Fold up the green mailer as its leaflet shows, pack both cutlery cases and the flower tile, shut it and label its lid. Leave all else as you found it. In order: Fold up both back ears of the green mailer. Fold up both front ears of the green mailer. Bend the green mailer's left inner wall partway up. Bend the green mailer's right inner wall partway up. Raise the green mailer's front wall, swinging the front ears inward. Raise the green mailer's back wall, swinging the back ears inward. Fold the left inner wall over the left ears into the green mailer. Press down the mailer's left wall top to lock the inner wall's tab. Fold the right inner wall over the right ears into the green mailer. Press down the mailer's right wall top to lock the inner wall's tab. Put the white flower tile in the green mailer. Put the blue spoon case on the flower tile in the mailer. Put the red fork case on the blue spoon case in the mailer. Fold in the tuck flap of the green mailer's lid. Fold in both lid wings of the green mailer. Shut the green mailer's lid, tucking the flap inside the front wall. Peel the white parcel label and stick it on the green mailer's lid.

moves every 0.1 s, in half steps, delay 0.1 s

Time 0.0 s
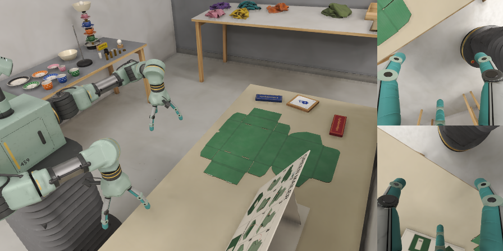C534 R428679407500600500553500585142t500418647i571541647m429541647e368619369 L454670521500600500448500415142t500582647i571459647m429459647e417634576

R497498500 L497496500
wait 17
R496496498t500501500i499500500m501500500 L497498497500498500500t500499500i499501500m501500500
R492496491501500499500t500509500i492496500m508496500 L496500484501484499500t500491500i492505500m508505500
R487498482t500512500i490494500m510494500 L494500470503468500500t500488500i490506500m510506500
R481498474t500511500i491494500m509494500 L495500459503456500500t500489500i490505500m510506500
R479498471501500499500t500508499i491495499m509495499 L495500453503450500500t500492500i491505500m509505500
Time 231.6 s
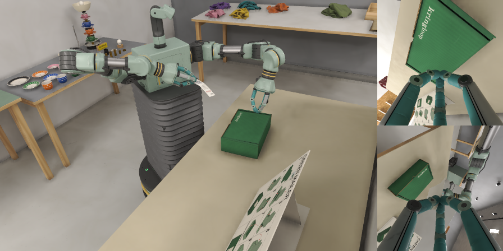C534 R492636548586547520548413500000t500491647i506504647m493504647e372596530 L564673532471593477576537554000t500507647i506496648m494496648e584634613

B489522486
B493513491
hold
hold
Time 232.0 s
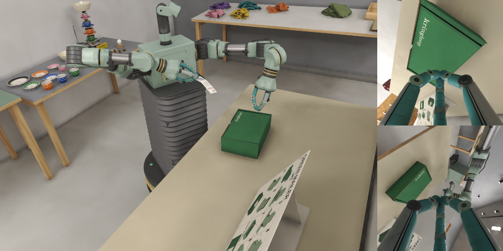C534 R494636553586548518549413499000t500491647i506504647m493504647e373596538 L565673534471593478577537552000t500507647i506496648m494496647e587634615

hold
hold
hold
Lt500497498
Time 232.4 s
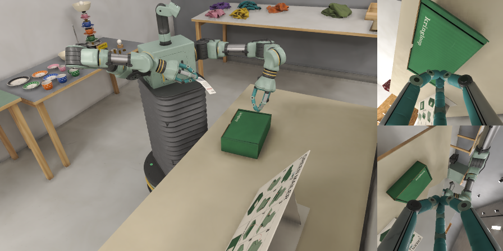C534 R493636551586547518548412498000t500491647i506504647m493504647e373595538 L564673533471593478578536552000t500507647i506496648m494496647e587634615

hold
hold
Lt500496498
Li495503497m505503497
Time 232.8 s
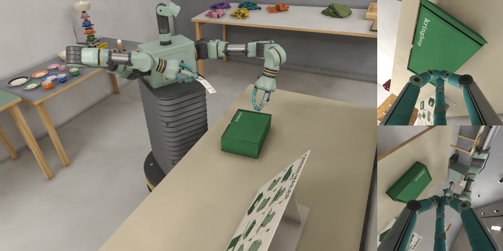C534 R493636552586547518548412499000t500491647i506504647m493504647e373595538 L565673534471593478577536552000t500507647i506496648m494496647e587634615

hold
hold
R535486479e539494486
R571476457e573486477
R605466437e605482470
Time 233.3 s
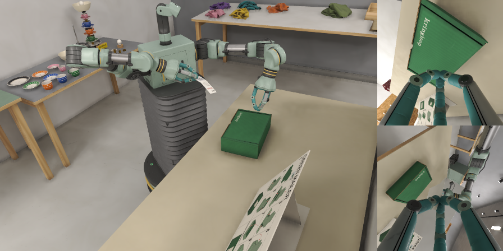C534 R495635550586547518548412499000t500491647i506504647m493504647e377594537 L565673534471593478578536552000t500507647i506496647m494496647e587634615

R616468432
R612482433
R602504440
R589542446
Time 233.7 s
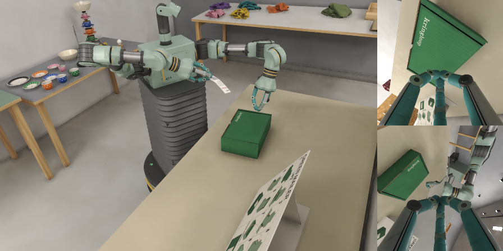C534 R513631539586548519549413499000t500491647i506504647m493504647e394594531 L565673534471593478577536552000t500507647i506496647m494496647e587634615

R577574451
R572600454
R569610456
R568614459
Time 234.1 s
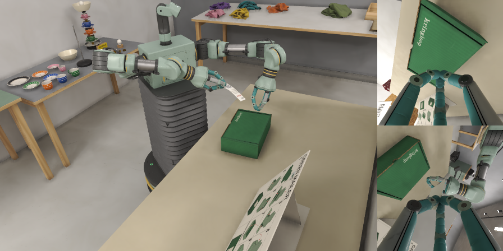C534 R526643531586548519549413499000t500491647i506504647m493504647e407604524 L565673534471593478577536552000t500507647i506496647m494496647e587634615

R567616461
R566616459
R563610462499502499500
R545580472
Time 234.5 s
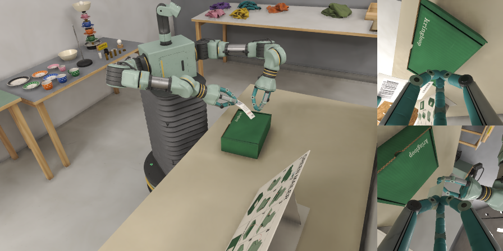C534 R539664523586547519548413499000t500491647i506504647m493504647e419618519 L565673534471593478577536552000t500507647i506496647m494496647e587634615

hold
hold
hold
R496498501
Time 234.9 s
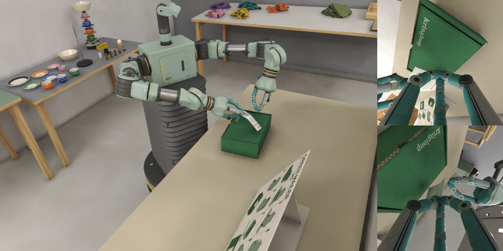C534 R542669521586547518548412499000t500491647i506504647m493504647e423623518 L565673534471593478577536552000t500507647i506496647m494496647e588634615

hold
R497502500509500498500
R494510500523500493500
R493522498536500486500
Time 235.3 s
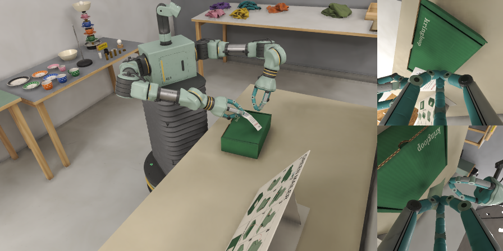C534 R542670521587546519547412495000t500491647i506504647m493504647e422626518 L565673534471593478577536552000t500507647i506496647m494496647e587634615

R493532498545500484500
R490538498539500489500
R484540504527498500500
R480538510511498512500
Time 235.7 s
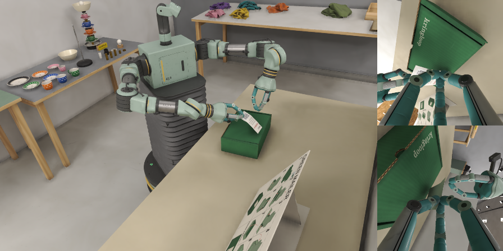C534 R541676521589535528542412476000t500491647i506504647m493504647e419643516 L565673534471593478577536552000t500507647i506496647m494496647e588634615

R477536516496496520500
R478536517485496525500
R481534515477496529500
R484532509473498527500e527436508
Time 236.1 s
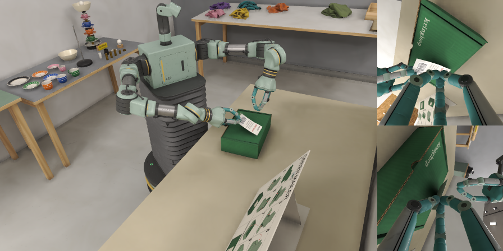C534 R538682523584547528552417481000t500491647i506504647m493504647e420637516 L565673534471593478577536552000t500507647i506496647m494496647e588634615

R488532508474500521500e528444510
R490528504478500515500e524462508
R493518504
hold
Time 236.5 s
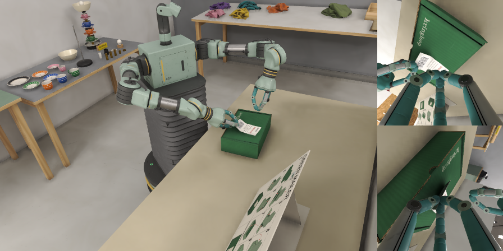C534 R536687524579557522560421491000t500491647i506504647m493504647e424628517 L565673534471593478577536552000t500507647i506496647m494496647e588634615

hold
hold
R500486500507500496500
R501472499515500492500
